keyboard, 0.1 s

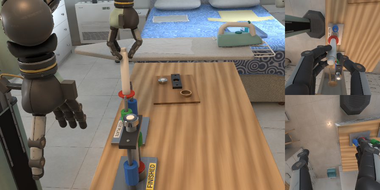R -182 334 450, 0 100 0, 19 0 98, 126, tips 0 -75 145, 23 74 147, 0 74 147, -23 74 147. L -76 323 900, -7 100 -3, 99 7 -13, 22, tips 0 19 145, 23 -11 145, 0 -22 148, -23 -10 145. Base. Camera 1494, -3 47 88, 100 6 0

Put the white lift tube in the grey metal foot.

L> f22 x15 middle 0 1 0
